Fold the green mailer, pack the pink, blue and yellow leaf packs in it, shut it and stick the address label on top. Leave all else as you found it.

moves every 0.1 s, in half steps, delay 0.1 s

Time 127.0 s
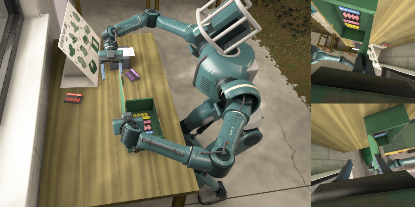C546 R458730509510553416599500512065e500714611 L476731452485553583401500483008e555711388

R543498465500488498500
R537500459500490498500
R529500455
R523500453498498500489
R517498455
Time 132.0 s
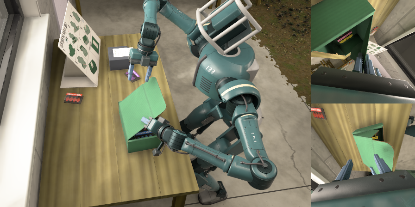C546 R488716489477594476594528518064e504672580 L494740457444537574435424489007e590718381

R542504433521502519500
R540506441519502517500 L500506498500500500500
R541522467510502512500 L502506498500500500500
R540540495502500508500 L502508498498500502500
R528554507 L502508500498500502500
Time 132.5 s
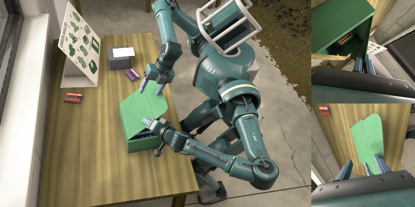C546 R499720476463592491590538521064e512664555 L495741456443536573438422490007e592718381

R518566505 L500506500500500502500
R504574502 L500504500500500504500
R494576500 L504504502498500506500
R484566497 L506504502498500508500
R474552495 L506504502500502508500
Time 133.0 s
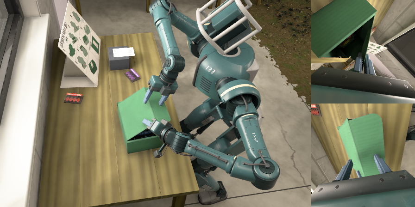C546 R502737476462592491590539522064e510667553 L495743456440535572442419492007e593718382

R468538493 L506504502500502508500
R468528495 L508506504500502508500
R478524495 L508508504498502508500
R486520496 L508510504498502510500
R492516498 L508510504498502510500
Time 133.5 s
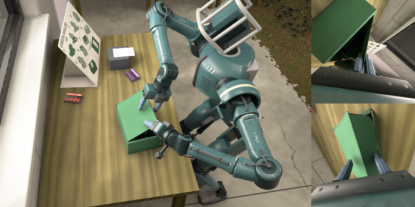C546 R496745475463592491590538522064e506672551 L496745457437531572450414493007e595718382

R498512500500500498500e502500496 L508510504498502508500
R508504502504500486500
R518496503507500474504 L504504504500502500507
R520496505507500468500
R518498505507500468505 L502502498500502500518
